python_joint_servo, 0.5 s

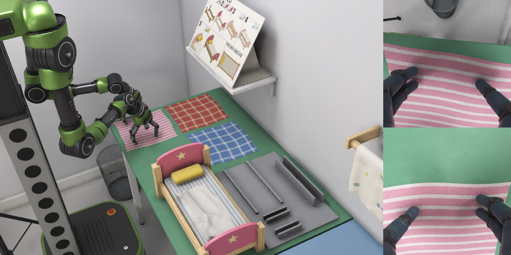R joints -43 -8 98 -28 -63 -131, 385 5 13, -4 0 -100, -100 -1 4, 87, tips 0 -53 146, 12 52 147, -12 52 147. L joints -10 -19 108 -9 -51 -166, 392 177 13, -3 0 -100, 100 1 -3, 88, tips 0 53 146, 12 -52 147, -12 -52 147. Torso joints 678. Base. Camera 22 -1592 1292, 28 74 -61, 91 -41 -8
right.servo_j([-0.750, -0.132, 1.706, -0.486, -1.105, -2.281])
right.gripper.move(0.087)
right.move_thumb(0.000, -0.053, 0.146)
right.move_index(0.012, 0.052, 0.147)
right.move_middle(-0.012, 0.052, 0.147)
left.servo_j([-0.181, -0.339, 1.884, -0.154, -0.893, -2.895])
left.gripper.move(0.088)
left.move_thumb(0.000, 0.053, 0.146)
left.move_index(0.012, -0.052, 0.147)
left.move_middle(-0.012, -0.052, 0.147)
torso.move(0.678)
base.move(0.000, 0.000, 0.000)

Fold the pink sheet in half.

right.servo_j([-0.749, -0.130, 1.686, -0.490, -1.088, -2.272])
right.gripper.move(0.088)
right.move_index(0.012, 0.051, 0.147)
right.move_middle(-0.012, 0.051, 0.147)
left.servo_j([-0.180, -0.337, 1.862, -0.156, -0.874, -2.893])
left.gripper.move(0.089)
left.move_middle(-0.012, -0.053, 0.147)
